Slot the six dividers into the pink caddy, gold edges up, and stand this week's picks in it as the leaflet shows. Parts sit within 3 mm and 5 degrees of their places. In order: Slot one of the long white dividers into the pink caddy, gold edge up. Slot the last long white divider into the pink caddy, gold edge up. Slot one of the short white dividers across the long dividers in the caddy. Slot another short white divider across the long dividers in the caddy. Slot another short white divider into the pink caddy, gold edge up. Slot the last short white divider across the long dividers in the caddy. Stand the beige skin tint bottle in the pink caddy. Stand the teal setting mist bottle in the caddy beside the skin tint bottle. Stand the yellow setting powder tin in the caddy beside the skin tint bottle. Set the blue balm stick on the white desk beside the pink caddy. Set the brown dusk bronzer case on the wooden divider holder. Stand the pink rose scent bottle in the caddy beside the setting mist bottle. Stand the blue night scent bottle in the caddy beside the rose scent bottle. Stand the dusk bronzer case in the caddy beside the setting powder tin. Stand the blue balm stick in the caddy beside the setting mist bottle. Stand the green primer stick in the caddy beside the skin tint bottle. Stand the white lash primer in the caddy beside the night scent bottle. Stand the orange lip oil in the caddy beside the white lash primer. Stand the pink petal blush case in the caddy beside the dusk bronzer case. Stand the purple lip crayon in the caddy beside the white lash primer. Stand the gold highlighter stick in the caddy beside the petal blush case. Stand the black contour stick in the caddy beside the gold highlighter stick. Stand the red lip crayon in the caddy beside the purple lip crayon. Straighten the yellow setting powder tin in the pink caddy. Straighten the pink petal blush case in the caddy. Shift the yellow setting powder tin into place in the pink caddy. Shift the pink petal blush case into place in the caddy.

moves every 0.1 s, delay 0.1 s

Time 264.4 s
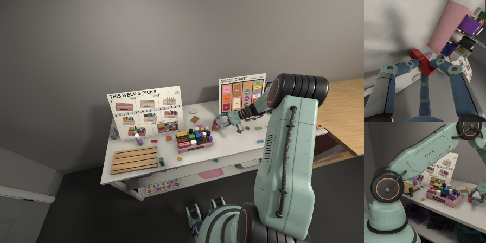C550 R553660378424564506435424498027t500475647i518510648m482508649e573554323

R500500500
hold
Rt500494500i503502500m497502500
hold
Ri503502499
Rt500499500i503502499m497502499
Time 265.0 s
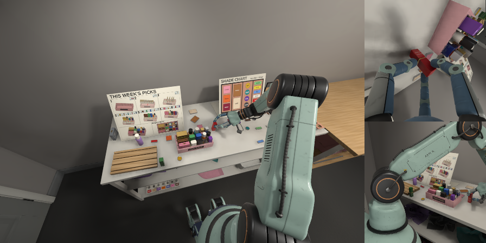C550 R553660378424565506435424498033t500471647i520511648m480509649e573554323

Ri503502499m497503499
Ri503502499
Ri503502499m498503499
Ri504503500m497503499
